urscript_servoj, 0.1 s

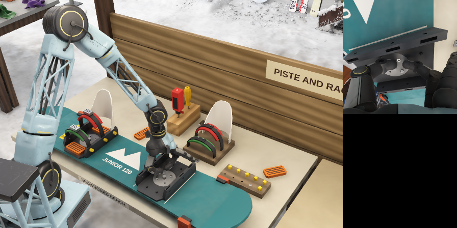R joints 1 32 -34 129 25 27 -17, 471 -266 73, -7 -8 -99, 81 -59 -1, 11, tips 0 -18 158, 30 125 157, 0 16 160, -30 124 157. Torso joints 545. Base. Camera -652 -810 1239, 75 33 -58, 36 -93 -6
servoj([0.0114, 0.5666, -0.5870, 2.2479, 0.4432, 0.4651, -0.3034])
rq_move(236)
set_thumb([0.000, -0.018, 0.158])
set_index([0.030, 0.125, 0.157])
set_middle([0.000, 0.016, 0.160])
set_ring([-0.030, 0.124, 0.157])
set_torso([0.545])
set_base([0.000, 0.000, 0.0000])

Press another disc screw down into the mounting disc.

rq_move(232)
set_thumb([0.000, -0.019, 0.158])
set_middle([0.000, 0.018, 0.160])
set_base([0.000, 0.000, 0.0003])
